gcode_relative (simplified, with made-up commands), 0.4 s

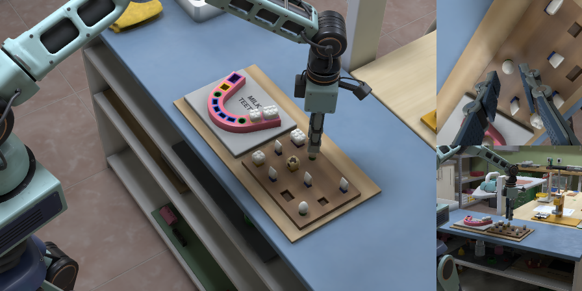R 607 -255 90, 0 1 -100, -78 -63 0, 30. Base. Camera -233 -851 1239, 45 48 -76, 71 -70 -2

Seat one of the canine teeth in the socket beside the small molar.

G91 G1 X0.6 Y-0.6 Z-32.2 A0.1 B-0.5 C0.0 S30.3
